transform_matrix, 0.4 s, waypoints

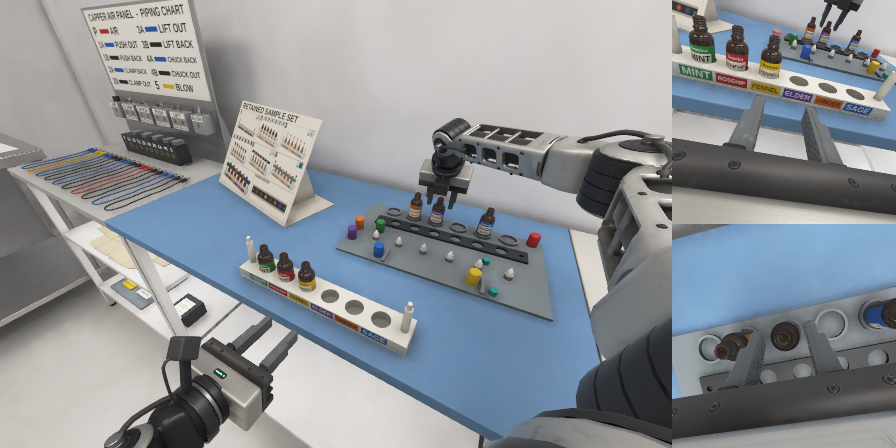R 479 -639 78, 20 -37 -91, -89 -46 0, 43. L 383 -124 45, 43 -88 -17, -90 -44 0, 41. Base. Camera 113 -51 422, 69 -47 -55, -57 -82 0
right matrix: 0.413 -0.889 0.195 0.479 -0.808 -0.457 -0.372 -0.639 0.420 -0.004 -0.907 0.078; gripper: 0.043
left matrix: 0.076 -0.899 0.432 0.383 -0.156 -0.439 -0.885 -0.124 0.985 0.000 -0.173 0.045; gripper: 0.041
base: 0.000 0.000 0.000

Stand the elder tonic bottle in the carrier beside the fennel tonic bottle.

right matrix: 0.413 -0.890 0.196 0.480 -0.808 -0.457 -0.372 -0.638 0.421 -0.005 -0.907 0.059
left matrix: 0.076 -0.899 0.432 0.384 -0.156 -0.439 -0.885 -0.123 0.985 0.000 -0.173 0.045
